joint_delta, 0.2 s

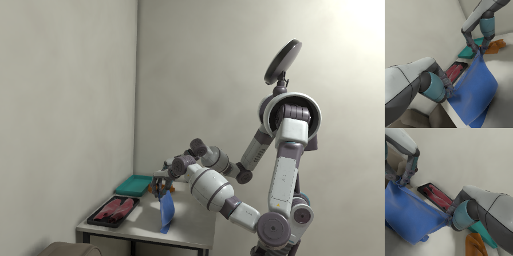R joints 29 17 -37 121 1 -82 32, 606 7 188, 19 4 -98, 96 20 20, 0, tips 20 49 152, 28 65 155, 6 64 154. L joints 17 37 -13 121 40 -63 2, 602 205 186, 20 -11 -97, -86 46 -23, 0, tips 21 -50 152, 29 -65 155, 6 -63 154. Torso joints 552. Base. Camera 266 1400 704, 16 -98 -14, -98 -17 6

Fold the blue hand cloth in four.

R507498504466510521494500t505520492i501484493m500493497 L521487483467485494500500t503480492i500515494m500506497 B500500500
